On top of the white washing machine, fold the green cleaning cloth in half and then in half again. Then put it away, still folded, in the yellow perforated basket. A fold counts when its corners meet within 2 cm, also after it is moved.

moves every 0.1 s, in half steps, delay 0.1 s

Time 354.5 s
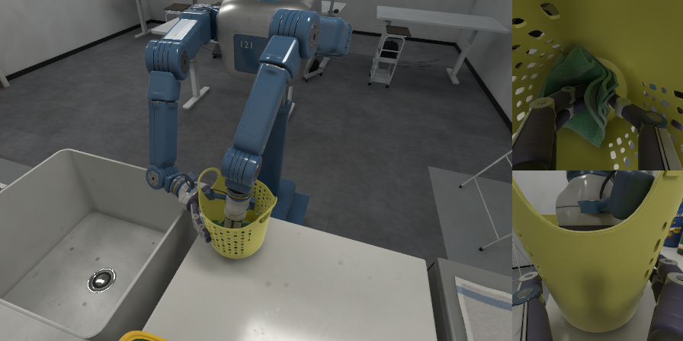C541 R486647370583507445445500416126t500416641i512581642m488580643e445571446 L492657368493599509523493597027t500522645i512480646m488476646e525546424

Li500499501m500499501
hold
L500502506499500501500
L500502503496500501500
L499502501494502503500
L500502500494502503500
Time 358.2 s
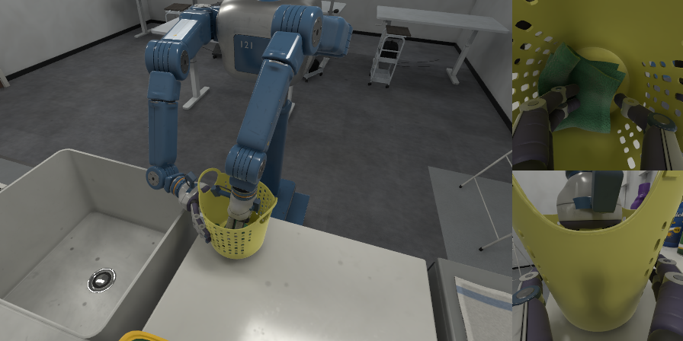C541 R486647370583507445445500416126t500417641i512582642m488580643e445571446 L495655366496600506541497591049t500533645i512466647m488467647e526544424

L504496501499518499500m500501500
Ri500495502m500498501 L501496504500508500500
hold
hold
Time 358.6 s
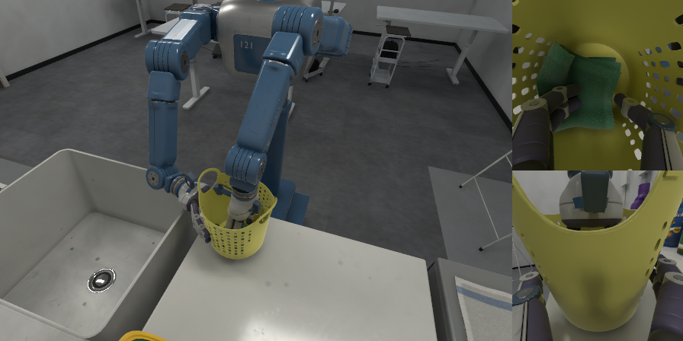C541 R486647370583507445445500416126t500417641i512582642m488580643e445571446 L496655365497600506551496586048t500533645i512468647m488468647e526544424

Lm500499500
L499494507500498500500
L494464508499488501500
L487428510496478501500
L480402514496472504500
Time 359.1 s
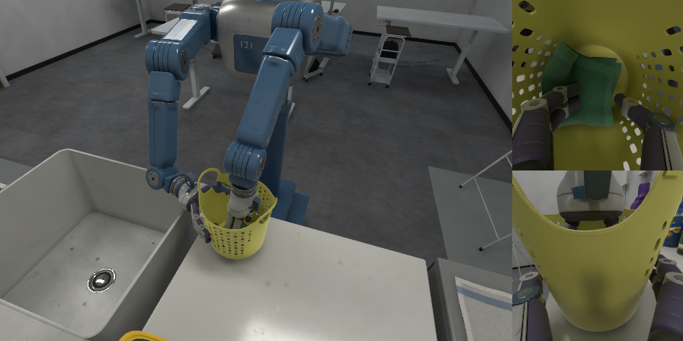C541 R486647369583507445445500416126t500417641i512582642m488580643e445571446 L495650365497600505546497589048t500533645i512468647m488468647e526542424

L477402517499474504500
L484434513501484504500
L492472508
hold
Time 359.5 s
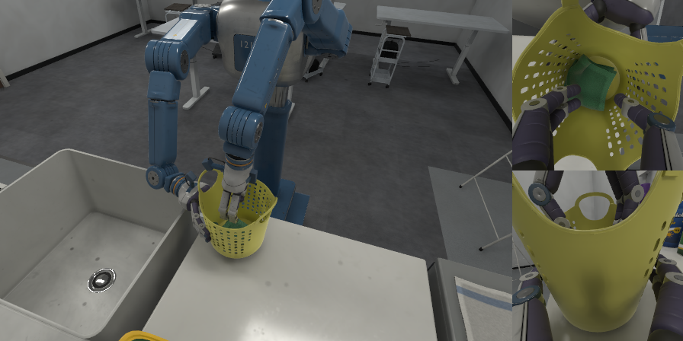C541 R485647370583507445445500416126t500417641i512582642m488580643e445571446 L492634367494600503532499595048t500533645i512468647m488468647e525530431

L500500506
hold
Rt500502501i500497501 L501494507
Rt500501500i500499500m500499500 L501472507
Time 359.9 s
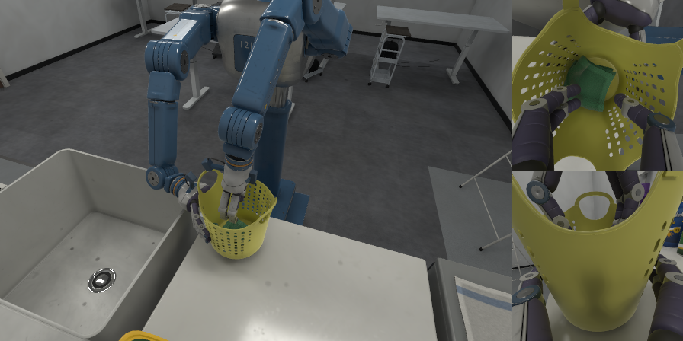C541 R486647370583507445445500416126t500417641i512582642m488580643e445571446 L491634366494600503532499595048t500533645i512468647m488468647e525530431

Rt500499499i500501499m500501499 L500444506
Rt500497498i500503498m500503498 L501418507
Rt500495497i500505497m500506497 L506404508499500499500
Rt500486489i500515490m500517490 L518400510
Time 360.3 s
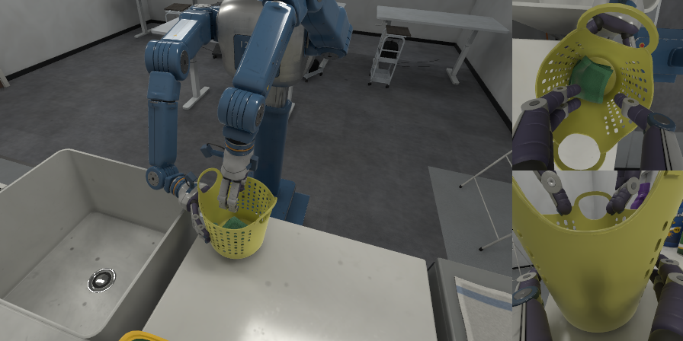C541 R486647369583507445445500416126t500414639i512584641m488581642e445571446 L492622366494600503532499595048t500533645i512468647m488468647e526525434

Rt500484486i500518488m500519488 L533402510499500496500
Rt500488489m500515490 L557416511500500494500
L578436510500500494500
L592456510497500494500
